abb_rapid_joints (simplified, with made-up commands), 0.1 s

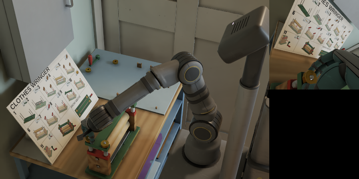R joints -1 14 42 105 -50 68 103, 439 182 186, -1 1 -100, 77 -64 -1, 23, tips 12 20 104, 18 56 105, 3 55 105. Torso joints 428. Base. Camera -86 1018 1249, 29 -70 -65, -93 -38 -1
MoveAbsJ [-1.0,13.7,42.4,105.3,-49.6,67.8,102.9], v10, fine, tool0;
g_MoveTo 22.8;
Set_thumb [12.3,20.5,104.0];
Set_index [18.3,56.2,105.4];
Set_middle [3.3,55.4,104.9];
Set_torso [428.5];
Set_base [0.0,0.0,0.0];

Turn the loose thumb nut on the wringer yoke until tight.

MoveAbsJ [-12.4,30.5,36.4,83.7,-45.8,97.4,134.1], v1000, fine, tool0;
g_MoveTo 7.6;
Set_thumb [14.3,32.4,101.3];
Set_index [17.2,46.6,102.8];
Set_middle [3.7,52.2,103.6];
